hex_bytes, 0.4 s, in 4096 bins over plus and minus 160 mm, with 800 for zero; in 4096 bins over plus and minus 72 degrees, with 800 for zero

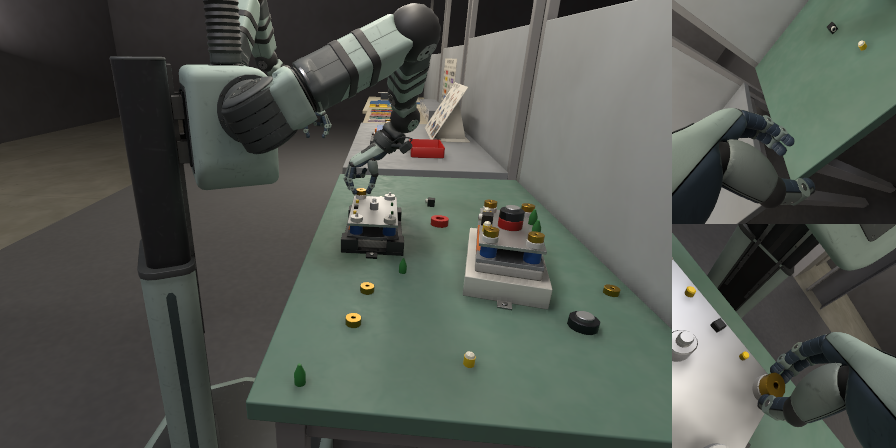R 66 308 1015, -1 100 0, -100 -1 5, 22, tips 12 22 104, 20 57 105, 6 57 105, -8 34 55. L -64 232 1374, 1 100 0, -100 1 -3, 37, tips 12 -15 105, 20 -64 105, 5 -64 105, -8 -34 55. Base. Camera 1248, 0 37 93, 100 -1 0

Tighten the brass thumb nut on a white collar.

8078028068027FFAEFF4A81A8D97AE7EC76E7D47F577A7CD8007FC7DB8057FD7FE80080080089C800800800800800800800800800800800800800800800
